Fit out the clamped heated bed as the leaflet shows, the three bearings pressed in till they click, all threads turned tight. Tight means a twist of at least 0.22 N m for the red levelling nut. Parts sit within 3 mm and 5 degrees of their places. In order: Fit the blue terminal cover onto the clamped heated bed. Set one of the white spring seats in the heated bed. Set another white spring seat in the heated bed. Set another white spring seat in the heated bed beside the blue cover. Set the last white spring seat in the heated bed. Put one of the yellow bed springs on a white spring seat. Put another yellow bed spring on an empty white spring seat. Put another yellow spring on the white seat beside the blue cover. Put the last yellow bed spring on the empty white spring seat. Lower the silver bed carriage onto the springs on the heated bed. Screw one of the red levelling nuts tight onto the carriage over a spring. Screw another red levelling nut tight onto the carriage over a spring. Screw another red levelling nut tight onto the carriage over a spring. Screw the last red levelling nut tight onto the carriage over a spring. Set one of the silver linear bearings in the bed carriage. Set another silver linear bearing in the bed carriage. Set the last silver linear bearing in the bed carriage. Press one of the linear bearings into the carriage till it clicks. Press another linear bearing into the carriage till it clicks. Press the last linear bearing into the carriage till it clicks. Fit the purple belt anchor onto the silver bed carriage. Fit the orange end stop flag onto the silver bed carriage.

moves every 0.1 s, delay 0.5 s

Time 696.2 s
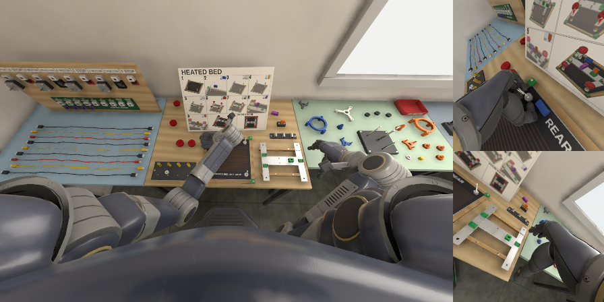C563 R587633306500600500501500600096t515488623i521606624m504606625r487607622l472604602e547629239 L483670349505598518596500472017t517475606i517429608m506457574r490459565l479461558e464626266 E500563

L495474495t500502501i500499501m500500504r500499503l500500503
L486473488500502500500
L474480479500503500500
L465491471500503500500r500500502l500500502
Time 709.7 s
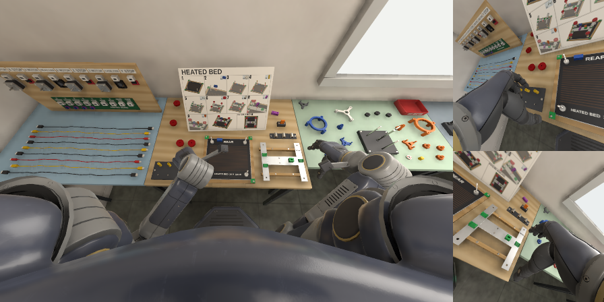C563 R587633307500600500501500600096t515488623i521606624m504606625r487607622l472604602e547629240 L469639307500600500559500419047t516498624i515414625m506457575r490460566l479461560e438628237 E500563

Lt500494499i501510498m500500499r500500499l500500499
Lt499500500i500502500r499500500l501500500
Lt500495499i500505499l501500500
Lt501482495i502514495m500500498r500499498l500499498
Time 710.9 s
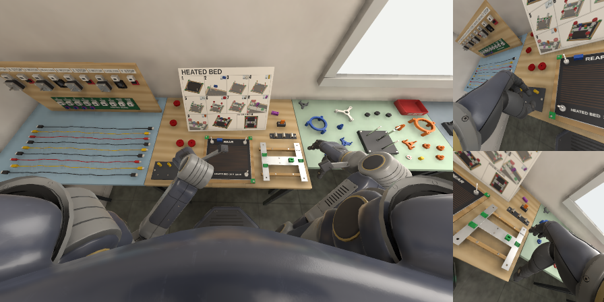C563 R587633306500600500501500600096t515488623i521606624m504606625r487607622l472604602e547629240 L469639307500600500559500419008t515470623i516437624m506457574r491460566l479461560e438628237 E500563

L492507505500498500500
L491508506500497500500
L492508505500497500500
L492508505501498500500
L491508505501498500500
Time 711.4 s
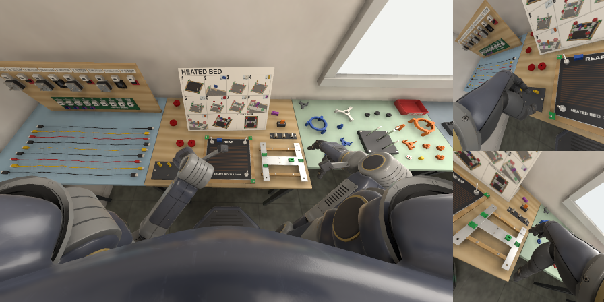C563 R587633307500600500501500600096t515488623i521606624m504606625r487607622l472604602e547629240 L469640308500600500559500419014t515474624i515433625m506457575r490460566l479461560e438628237 E500563

L492508505500497500500
L492508505500497500500
L492508505500497500500
L492509505500497500500
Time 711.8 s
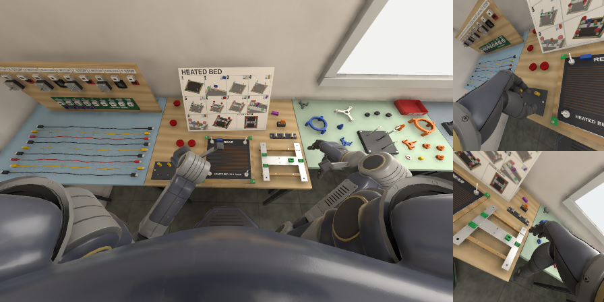C563 R587633306500600500501500600096t515488623i521606624m504606625r487607622l472604602e547629240 L466643310500600500562500421014t515474624i515433625m506457575r490460566l479461560e438628235 E500563

L493509505501497500500
L492509505500497500500
L492509505500498500500
L494509504
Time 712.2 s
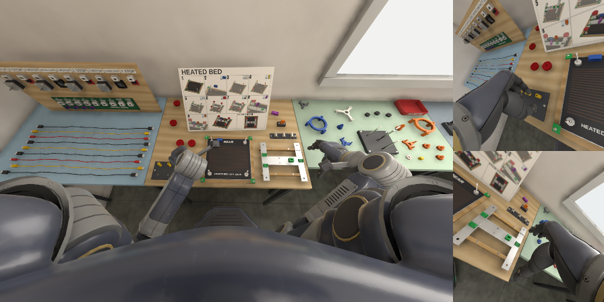C563 R587633306500600500501500600096t515488623i521606624m504606625r487607622l472604602e547629240 L462647313500600500565500424014t515474624i515433625m506457575r490460566l479461560e438628234 E500563

L496509502
L498509501
L499509499
L500507499
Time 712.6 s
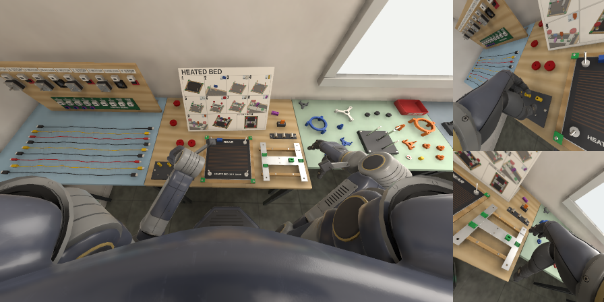C563 R587633307500600500501500600096t515488623i521606624m504606625r487607622l472604602e547629240 L459651316500600500568500427014t515474624i515433625m506457575r490460566l479461560e438628233 E500563

L500504499
hold
hold
hold
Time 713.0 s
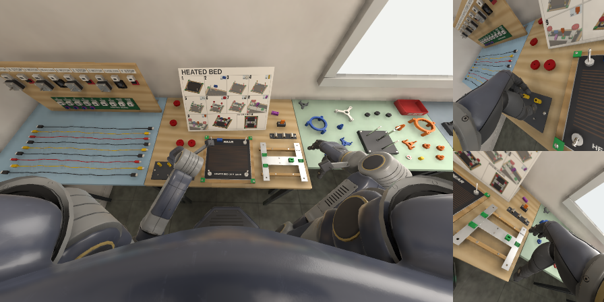C563 R587633306500600500501500600096t515488623i521606624m504606625r487607622l472604602e547629239 L457656317500600500569500427014t515474624i515433625m506457575r490460566l479461560e438628232 E500563

hold
L500507499
L500514499e494498498
L500515499
L500512499
L499507498
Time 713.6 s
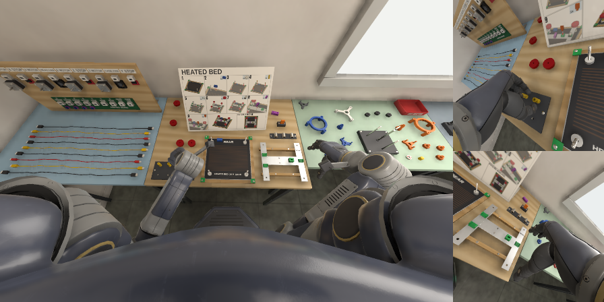C563 R587633306500600500501500600096t515488623i521606624m504606625r487607622l472604602e547629239 L457657317500600500569500427014t515474624i515433625m506457575r490460566l479461560e438627231 E500563

hold
hold
Lt500496500i500504500
Li500505500
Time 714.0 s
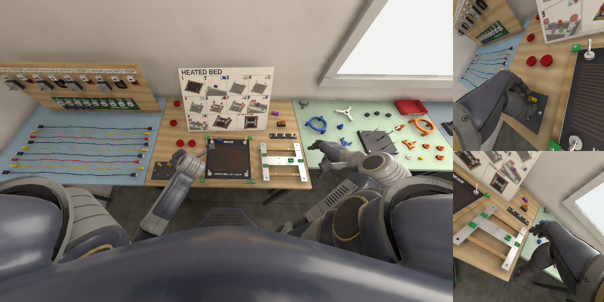C563 R587633307500600500501500600096t515488623i521606624m504606625r487607622l472604602e547629239 L457663317500600500569500427014t515474624i515433625m506457575r490460566l479461560e436627231 E500563

Lt500496500i501505500
Lt500496500i501505500
Li501505500
Lt500497500i500505500
Lt500497500i500505500
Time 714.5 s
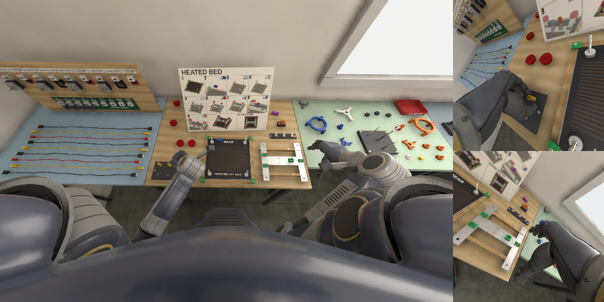C563 R587633306500600500501500600096t515488623i521606624m504606625r487607622l472604602e547629239 L457664317500600500569500427011t515472624i515435626m506457575r490460566l479461560e436627230 E500563

Lt500496500i500501499
Lt500501500i501502499
Lt500497499i501507498m500500499r500500499l500500499
Lt500494498i501510498m500500497r500500497l500500497
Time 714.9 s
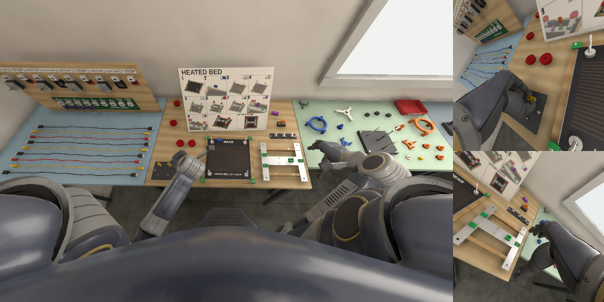C563 R587633306500600500501500600096t515488623i521606624m504606625r487607622l472604602e547629239 L457664317500600500569500427004t515468624i516441626m506457575r490460566l479461560e436627230 E500563

Li501509498l501500497
Lt501493498m500500497r500500497
Lm500500497r500500497l501499498
Lm500500497l500500498
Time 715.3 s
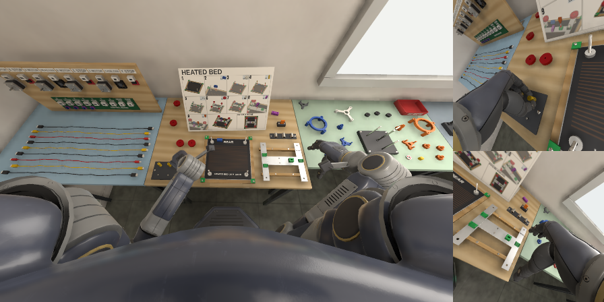C563 R587633306500600500501500600096t515488623i521606624m504606625r487607622l472604602e547629239 L457664317500600500569500427003t515467624i516442626m506457575r490460566l479461560e436627230 E500563

L501499499m500500497r500500497l500500498
L501495499m500500497l500500498
L502489500
L508482503500504500500m500500497r500499498l500499498
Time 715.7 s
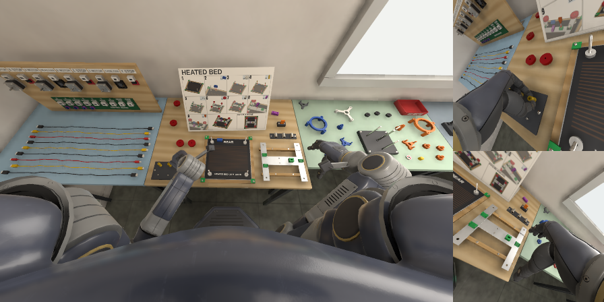C563 R587633306500600500501500600096t515488623i521606624m504606625r487607622l472604602e547629239 L457664317500600500569500427001t515466624i516444626m506456571r490460562l479461557e436627230 E500563

L516479506500508500500
L529481513500512500500t501496499i501505498m500499499r499498499
L540486519500515500500i501504498m500500501r499499501l500500501
L546489521500516500500t500496499m500500502
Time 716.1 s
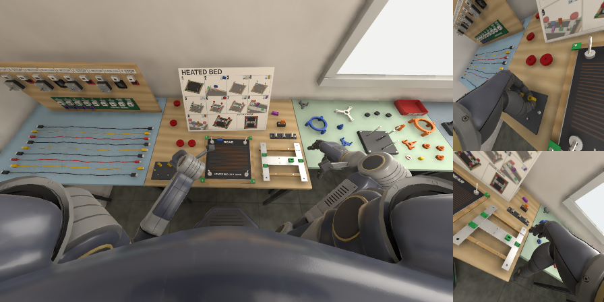C563 R587633306500600500501500600096t515488623i521606624m504606625r487607622l472604602e547629239 L457663317500600500569500427001t515466624i516443626m507456567r490460559l479460554e436627230 E500563

L548490521499516499500r500500502l500500502
L548490521499515499500m500500501
L547490521500515499500
L547490522501515499500
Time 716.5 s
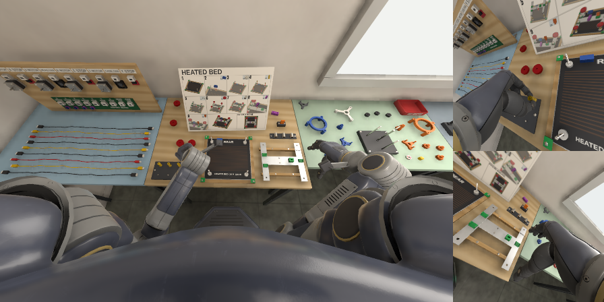C563 R587633307500600500501500600096t515488623i521606624m504606625r487607622l472604602e547629240 L467655322500600500557500418002t516467624i516444626m507456565r490458558l479459552e440629236 E500563

L547490522500515499500i500505499
L547490521500515499500t500495499
L546491521500515499500i501507498r500500499l501500499
L544492520500515499500t500493498i501508497m500500499
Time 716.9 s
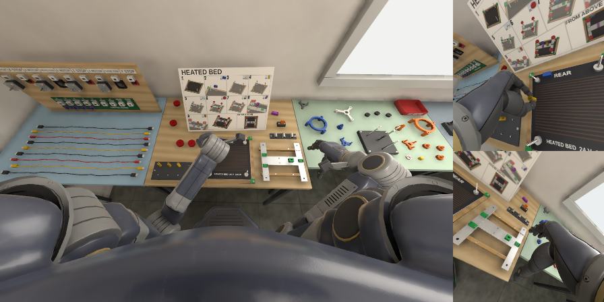C563 R587633306500600500501500600096t515488623i521606624m504606625r487607622l472604602e547629239 L488650331501600498536498407002t516466624i516443625m507456567r490458560l478459554e450630249 E500563

L538494518500514499500m500500498r500500498l500500498
L526500512501509499500i501507498r500499498
L514505506t501492498
L505508501t501494498i501506498
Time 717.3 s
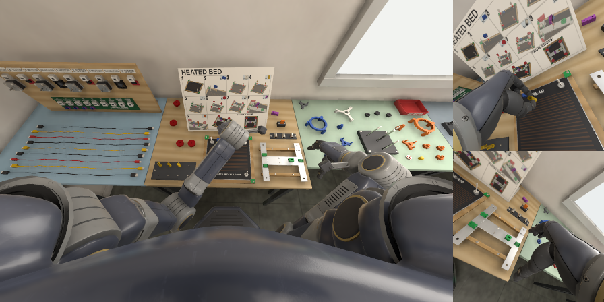C563 R587633306500600500501500600096t515488623i521606624m504606625r487607622l472604602e547629239 L510646341501600498514498401002t515466624i516443626m507456567r490458560l478459555e462627262 E500563

L500507499t501496499i501505499r500500501l501500501
L498505499500500500500t500496499m500500501r500501502
Lm500500502
Ll500500501
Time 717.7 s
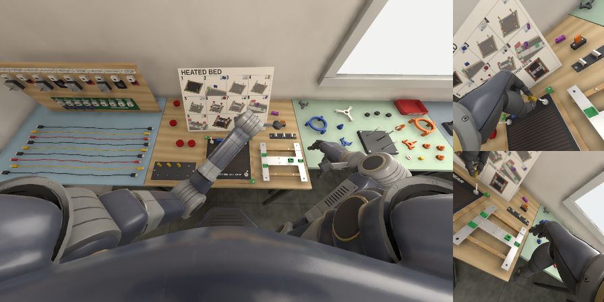C563 R587633306500600500501500600096t515488623i521606624m504606625r487607622l472604602e547629239 L524646348501600497497497400001t515466624i516444626m507456566r490458558l478459553e470623271 E500563

L499499499
hold
hold
hold
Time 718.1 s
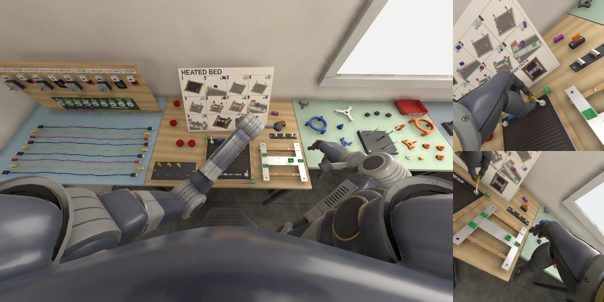C563 R587633306500600500501500600096t515488623i521606624m504606625r487607622l472604602e547629239 L525648348501600497497497400002t516466624i516444626m507456566r490458559l479459553e470623271 E500563

L499499499501500500500
L499500499502500499500
L499500498502500499500
L499500498502500499500
L499500499502500499500
L499500499502500500500
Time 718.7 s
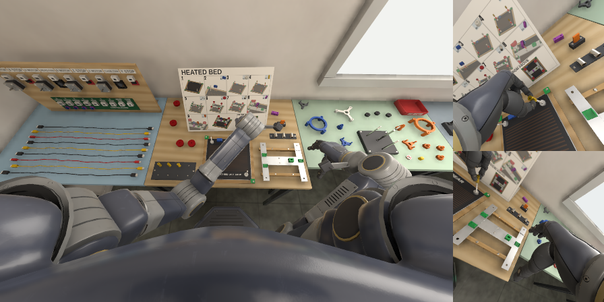C563 R587633306500600500501500600096t515488623i521606624m504606625r487607622l472604602e547629239 L525648348501600498497498400002t516467624i516444626m507456567r490459560l478460554e470623271 E500563

L498499499503500500500
L499500499
L499501499
L499502499
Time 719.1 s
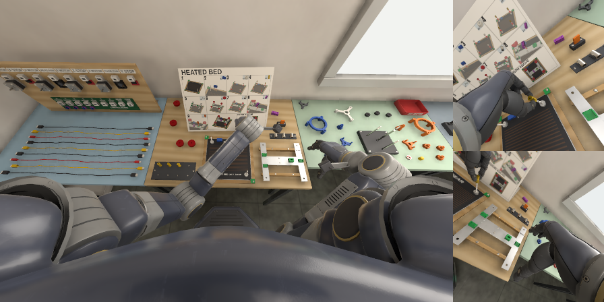C563 R587633306500600500501500600096t515488623i521606624m504606625r487607622l472604602e547629239 L525648348502600500497500400002t516467624i516444626m507456567r490459560l478460554e469623270 E500563

L499504499
L499506499
hold
hold
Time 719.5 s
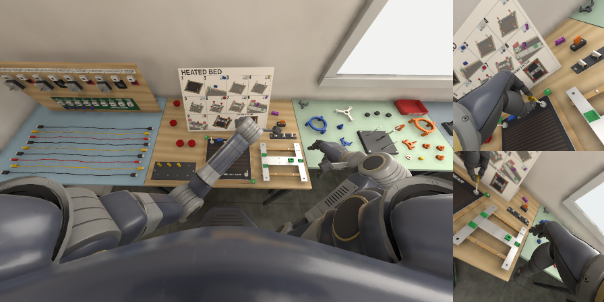C563 R587633306500600500501500600096t515488623i521606624m504606625r487607622l472604602e547629239 L525649348502600504497504400002t516467624i516444626m507456567r490459560l478460554e468624269 E500563

hold
hold
hold
L499509499
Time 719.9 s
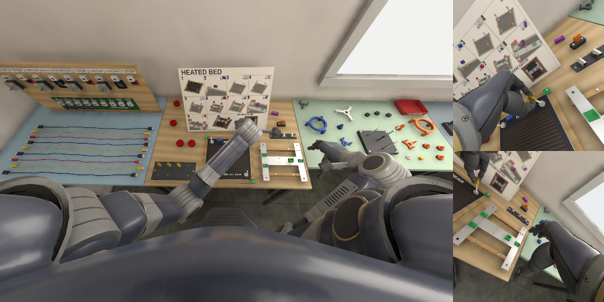C563 R587633306500600500501500600096t515488623i521606624m504606625r487607622l472604602e547629239 L525651348502600503497503400002t516467624i516444626m507456567r490459560l478460554e467624268 E500563

L499518499
L499520499
L499517499
L499512499501500499500
L499507499t500496499i500504499r500500501
Lt500499500i500501500r500500501
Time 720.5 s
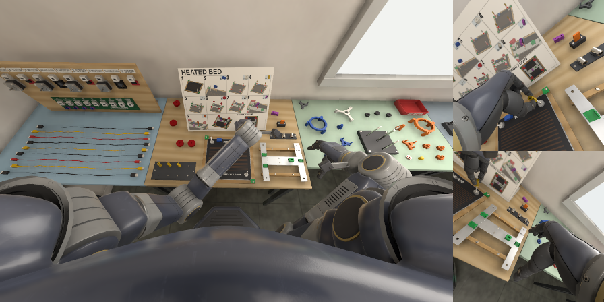C563 R587633306500600500501500600096t515488623i521606624m504606625r487607622l472604602e547629239 L525654348502600503497503400002t516467624i516444626m507456567r490459560l478460554e467624268 E500563

L499500499t500501500i500499500r500500499
Lt500502500i500498500r500500499
Lt500504500i500497500
Lt500504500i500496500
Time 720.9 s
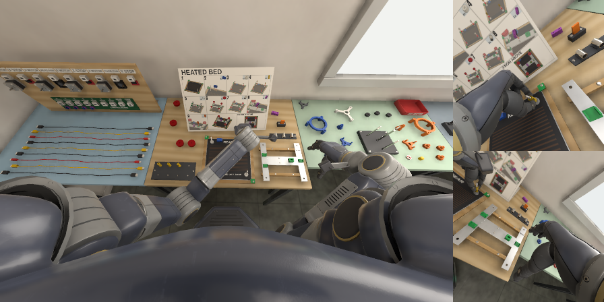C563 R587633306500600500501500600096t515488623i521606624m504606625r487607622l472604602e547629239 L525661348503600504497504400002t516467624i516444626m507456567r490459560l478460554e466625267 E500563

Lt500507500i499490499m500500502r500500502l500500502
Lt500503500i499492499m500501504r500501505
Ll500500503
Lm500501503r500501503
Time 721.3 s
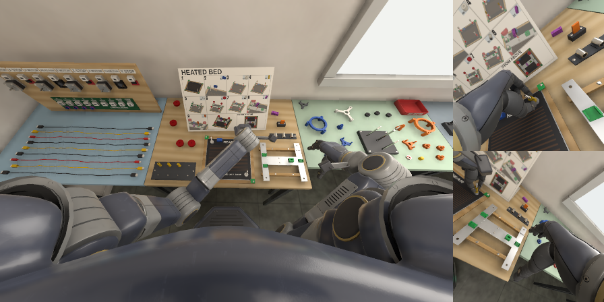C563 R587633306500600500501500600096t515488623i521606624m504606625r487607622l472604602e547629239 L525661348503600504497504400004t515468624i516442626m507456567r490459560l478460554e465625266 E500563

Lm499500502r500500502
Lm499500502l500500501
Lm500499502
Li500501500
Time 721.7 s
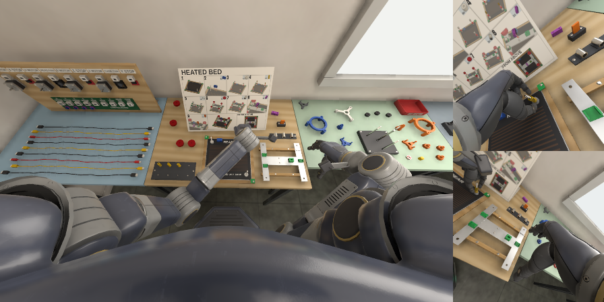C563 R587633306500600500501500600096t515488623i521606624m504606625r487607622l472604602e547629239 L525661348503600504497504400014t515474624i515433625m507457570r490459563l478460556e465625266 E500563

Ll501501502
L500498499
L500491499l501501501
L498483498
L489479495500503501500
L478479491500506501500
L465486486499508500500
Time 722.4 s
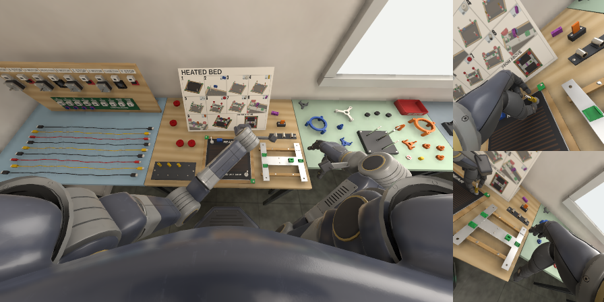C563 R587633306500600500501500600096t515488623i521606624m504606625r487607622l472604602e547629239 L525661348503600504497504400014t515474624i515433625m507456574r490459566l478460559e465625266 E500563

L455494482499509500500
L452499480499509501500
L452501480499509501500
L452501481500508501500
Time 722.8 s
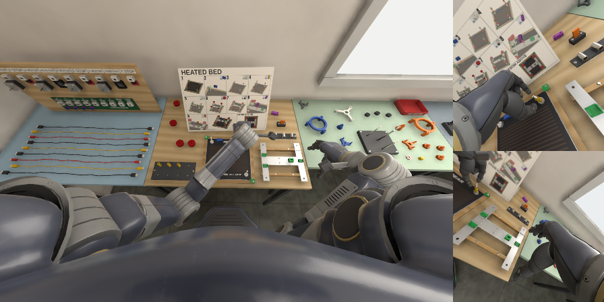C563 R587633306500600500501500600096t515488623i521606624m504606625r487607622l472604602e547629239 L522654347502600504494504400014t515474624i515433625m507456574r490460566l479461560e465626266 E500563

L452501481500508501500
L452501480499509501500
L452501480499509501500
L452501481499508501500
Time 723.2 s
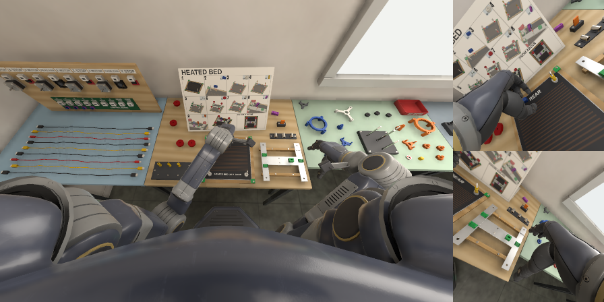C563 R587633306500600500501500600096t515488623i521606624m504606625r487607622l472604602e547629239 L503651339502600503480503402014t515474624i515433625m507456574r490460566l479461560e454629256 E500563

L453501481499508501500
L453501480500509501500
L453501480500509501500e500496484
L455502481499509501500
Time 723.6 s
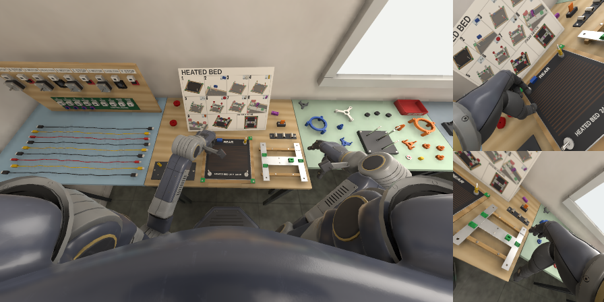C563 R587633306500600500501500600096t515488623i521606624m504606625r487607622l472604602e547629239 L482652331502600502468502405014t515474624i515433625m507456574r490460566l479461560e445630241 E500563

L460504483499509501500
L473507489
L487509494
L495510497
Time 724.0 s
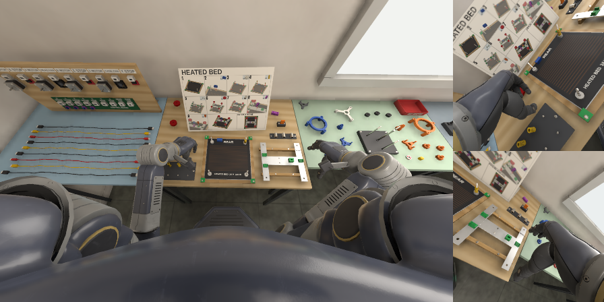C563 R587633306500600500501500600096t515488623i521606624m504606625r487607622l472604602e547629239 L460652323501600501456502410014t515474624i515433625m507456574r490460566l479461560e444627229 E500563

L499508499
L501504499
hold
L500500499
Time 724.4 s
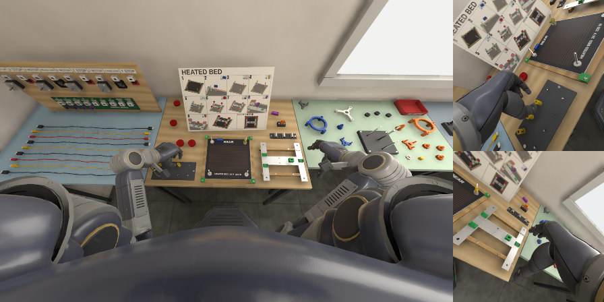C563 R587633307500600500501500600096t515488623i521606624m504606625r487607622l472604602e548629239 L446654318501600501448501415014t515474624i515433625m507456574r490460566l479461560e446627226 E500563

hold
hold
L500507500500501500500
L501514501
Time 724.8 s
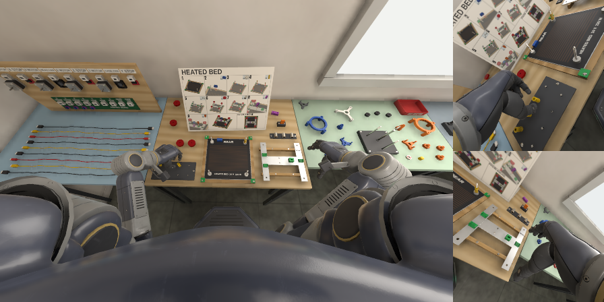C563 R587633307500600500501500600096t515488623i521606624m504606625r487607622l472604602e547629239 L445657317500600500448500415014t515474624i515433625m507456574r490460566l479461560e445626225 E500563

L501515500
L500512499
L500506499
L500502499
hold
Lt500496500i500504500
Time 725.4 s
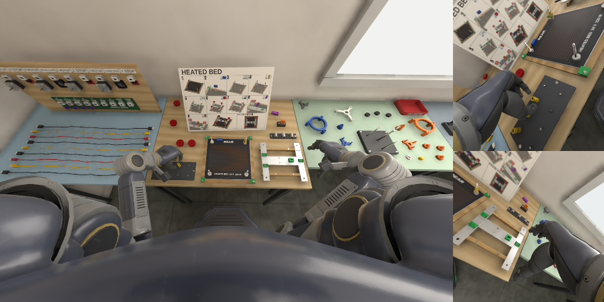C563 R587633307500600500501500600096t515488623i521606624m504606625r487607622l472604602e547629239 L445661318500600500447500415014t515474624i515433625m507456574r490460566l479461560e445626224 E500563

Lt500495500i500505500
Li500505500
Lt499496500i500505500
Lt500496500i501505500
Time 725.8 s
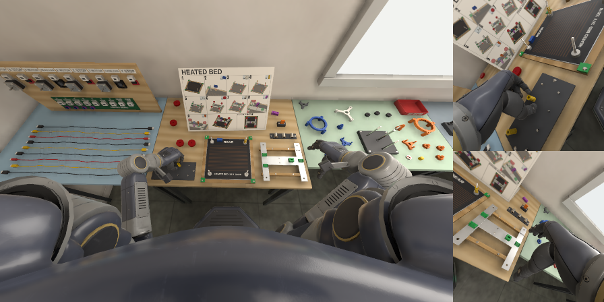C563 R587633307500600500501500600096t515488623i521606624m504606625r487607622l472604602e548629240 L445664318500600500447500415014t515474624i515433625m507456574r490460566l479461560e445626223 E500563

Lt500496500i501506500
Lt500496500i501506500
Lt500495500i500501500
Lt500497499i501505498
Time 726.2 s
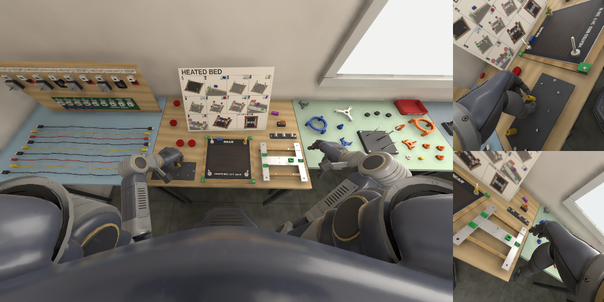C563 R587633306500600500501500600096t515488623i521606624m504606625r487607622l472604602e547629239 L446664318500600500447500415008t516469624i515437626m507456574r490460566l479461560e445626223 E500563

Lt500493497i501509496m500500497r500500497l500500497
Li501509497
Lt501492498i501509498m500500497r500500497
Lm500500497r500500497l501499498
